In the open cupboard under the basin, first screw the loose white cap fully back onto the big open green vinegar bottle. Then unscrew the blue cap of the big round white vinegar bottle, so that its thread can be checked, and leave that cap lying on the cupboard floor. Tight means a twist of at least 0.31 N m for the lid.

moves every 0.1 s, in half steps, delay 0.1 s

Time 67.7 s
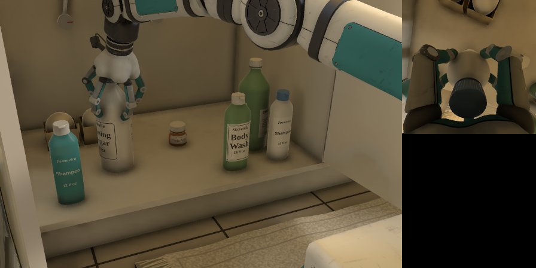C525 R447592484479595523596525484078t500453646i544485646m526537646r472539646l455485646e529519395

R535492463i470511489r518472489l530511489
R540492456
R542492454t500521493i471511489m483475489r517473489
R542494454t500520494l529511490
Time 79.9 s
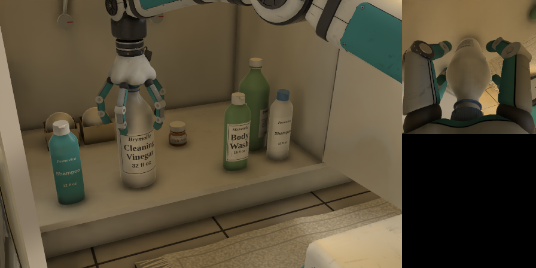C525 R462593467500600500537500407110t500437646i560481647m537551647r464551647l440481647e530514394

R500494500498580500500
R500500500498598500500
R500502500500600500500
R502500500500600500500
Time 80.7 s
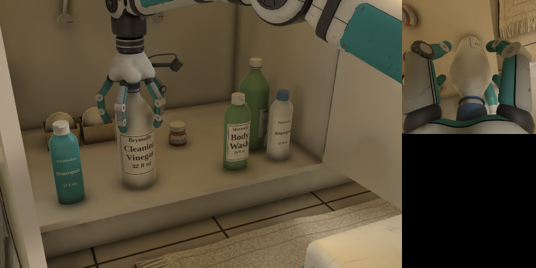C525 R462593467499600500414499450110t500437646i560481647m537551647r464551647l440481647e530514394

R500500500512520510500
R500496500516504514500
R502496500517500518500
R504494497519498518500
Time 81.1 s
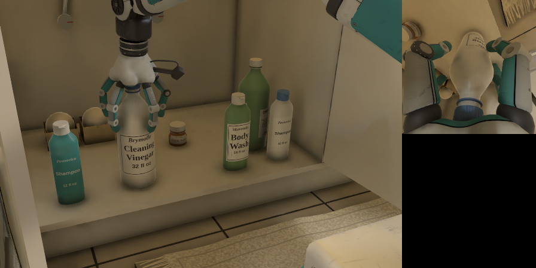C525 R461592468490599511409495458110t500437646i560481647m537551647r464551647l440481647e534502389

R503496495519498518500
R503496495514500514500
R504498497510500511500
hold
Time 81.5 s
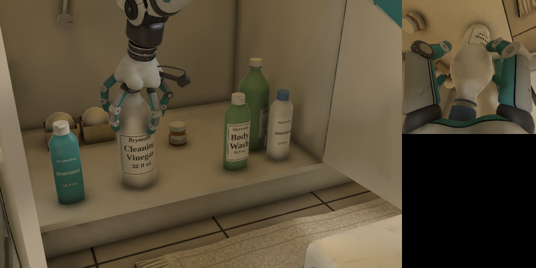C525 R462591467479595522410491457110t500437646i560481647m537551647r464551647l440481647e539493385

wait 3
Rt500502500i499500500m499499500r500499500l502500500
Rt500506500i495501500m497496500r502496500l505502500
Rt500509500i492503500m495493500r504493500l508503500
Rt500511500i490503500m494491500r506491500l510503500
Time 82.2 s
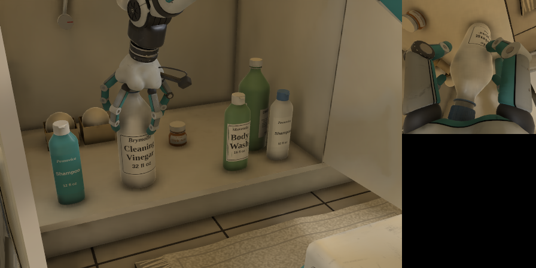C525 R461591467479595522411490456105t500440647i557481647m536549647r464549647l443481647e539493385

Rt500511500i489504500m493491500r507491500l511503500
Rt500511500i489504500m493490500r507491500l511504500
Rt500501499i497501499m498498499r502498499l502501499
Rt500506498i487504497m493489497r507491497l511504497
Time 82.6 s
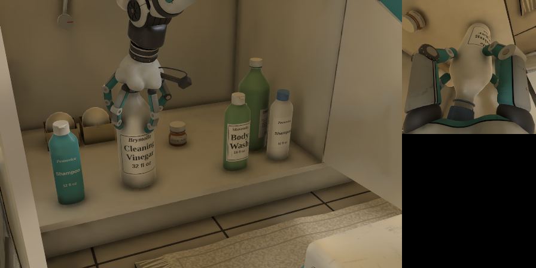C525 R462591467479595522411490456081t500453647i549484647m529541647r472539647l455485647e539493385

Rt500516495i475508492m485479492r514481493l521507493
Rt500522493i468510489m481473488r518475489l529509489
Rr517477490l526508490
Rm482474489
Rl525508491
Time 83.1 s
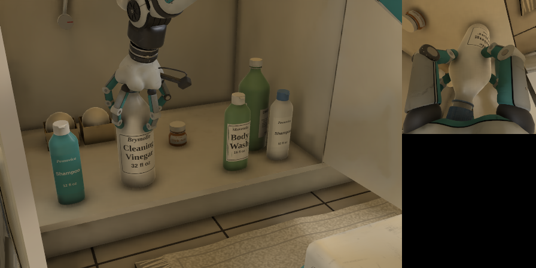C525 R462591467479595522410490456077t500454645i547485646m528539646r473537646l458486645e539493385

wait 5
R502496500i469509490r518479491
hold
hold
R495494507
R486490514
R470490529
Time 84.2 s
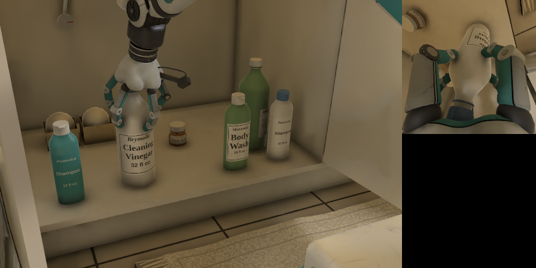C525 R460591469479595522410491457077t500454645i547484646m528539646r473537646l458487645e538495386

R455490539
R448492544
R452494543
R466496531
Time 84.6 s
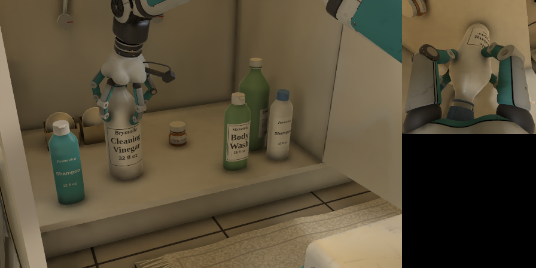C525 R450591478480596522410491456077t500454645i547484646m529539646r473537646l458487645e531510392

R480498519
R491498507t500520494i469509490m481475490l525506491
hold
hold
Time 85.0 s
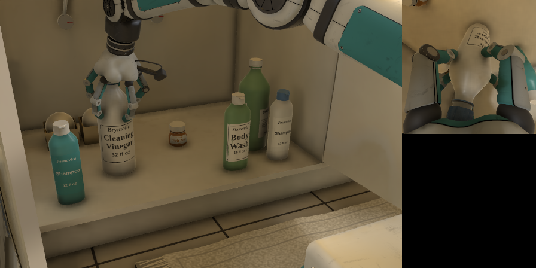C525 R447591481479595522411490456078t500453646i548484646m529539646r473537646l458486645e529516394

Rt500510497i484504496m490487496r509489496l513504496
Rt500501500i500500501m500499500r501500500l500501500
Rt500499500i501500500m501500500r500501500l499500500
Rm500501500r500501500
Rt500500499m500501500
R500500500t500499500i500500499r499501500l499500500
Rt500496500i504499500m502504500r497504500l495499500
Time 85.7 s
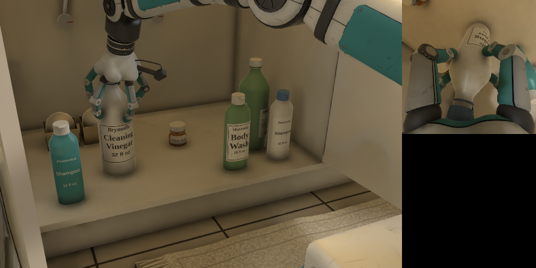C525 R447591481479595522411490456082t500451645i550483646m530541646r472538646l456486645e530515394

Rt500490501i508498500m505508500r494508500l489497501
Rt500488501i511497501m507510500r493510501l487496501
Rt500488500i511496500m507510500r492511500l486495500
Rt500489500i511496500m507509500r492510500l487495500
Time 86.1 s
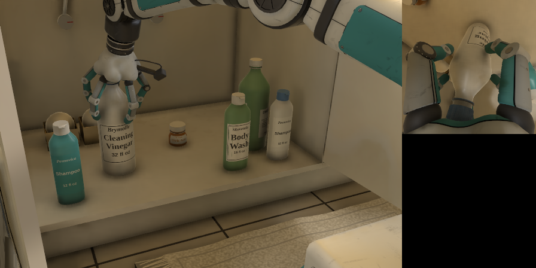C525 R447591481479595522411490456105t500439646i560481647m536550647r465548647l444482646e529515394

Rt500490500i509497500m506508500r493509500l489496500
Ri505499500m503505500
Rt500497500i501500500
hold
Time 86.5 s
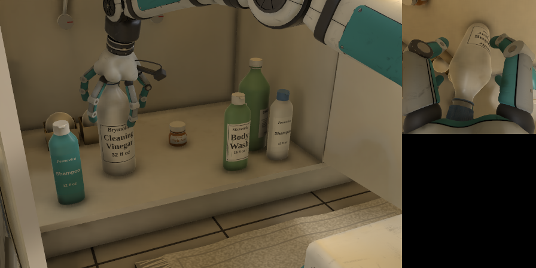C525 R447591481479595522411490456124t500430646i567478647m541557647r459557647l434478646e530515394

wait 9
Rt500499500i502499500m501501500r499501500l497499500
Rt500494501i514495499m504505501r497505501l488496499
Rt500489502i528491494m508510501r493511501l469490493
Rt500485501i536488488m508510501r490514500l466489490
Rt500486499i530491486m507510499r492511499l469490486
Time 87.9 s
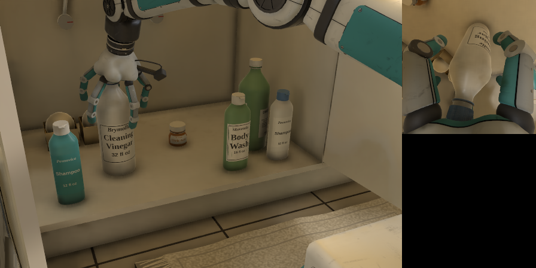C525 R447591481479595522411490456148t500419648i592470643m548566648r452567648l408470642e530515394

Ri518494489m505507499l482494489
Ri510497492
Ri506498495l494498495
hold
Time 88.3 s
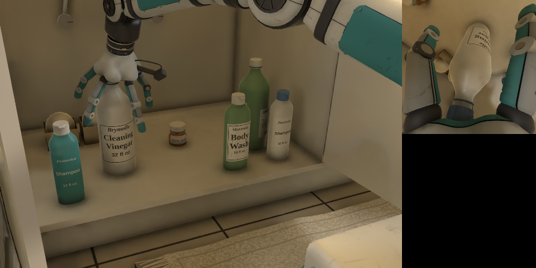C525 R447591481479595522411490456158t500410646i611464631m553573646r448572647l390464631e530515394

R503500495502500502500t500502500m499499500r500499500
R509496491t500506502i499500501m497496502r502497502l501500500
R516490482503500504500t500502500i499500500m499499500r501499500l499500499
R522488471505500505500t500503500m498497500r502497500l499500499
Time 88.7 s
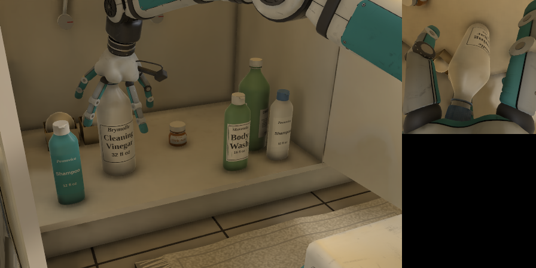C525 R449590479478595524411490456158t500414648i612463630m551571647r448571648l389464630e531509392

R528486466507498507500t500503499i501500499
R527488464507498507500m498497499r502497499
R524488470507500509500t500503500m498497500r502497500
R515486480510500511500t500503500i503499497m498497500r502497500
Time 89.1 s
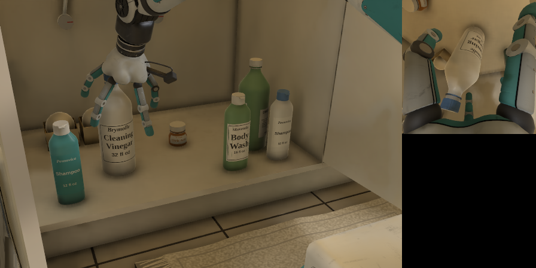C525 R454588472473592528412488455151t500417647i610464632m549568647r451568647l387463629e537494385

R509484491512500510500t500503500m497496500r503497500
R504480497512500510500t500503500r503497500
R500478502512502510500t500502500m498497500r502497500
R498476502512504510500t500503500m498497500r502497500
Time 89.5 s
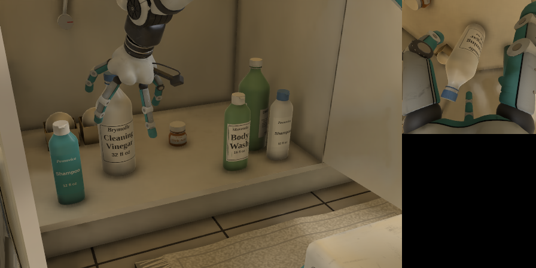C525 R455583471465586537413484454141t500421647i611464631m546563647r454563647l387463629e541487381

R498476502512504510500t500505500m498497500r502497500
R499476504512504510500t500504500m498497500r502497500
R497478506512506510500t500505500m498497500r502497500
R497480505510508511500t500506500m498497500r502497500
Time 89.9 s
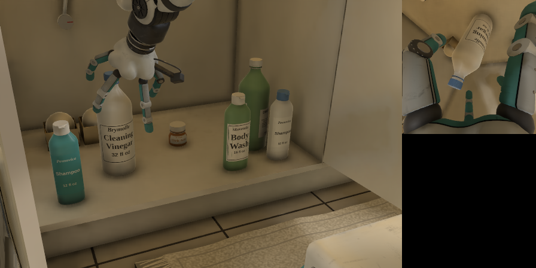C525 R454578472461580545412482455134t500425647i611464631m544561647r456561647l387463629e543484378

R497484505509510509500t500509500m497497500r504495500
R497484505509512507500m497497500r502497500
R497488505509514505500t500507500m496495500r503495500
R495488505509514505500m498496500
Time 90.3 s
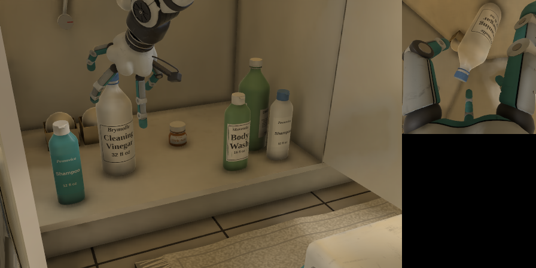C525 R453574473460574553410480461121t500434647i611464631m541557647r459556647l387463629e543482376

R493488505507514505500t500505500m497495500r504494500
R493488507505514505500r503497500
R493490507505516503500t500505500m497496500r503497500
R495490507504516501500m497496500r503497500
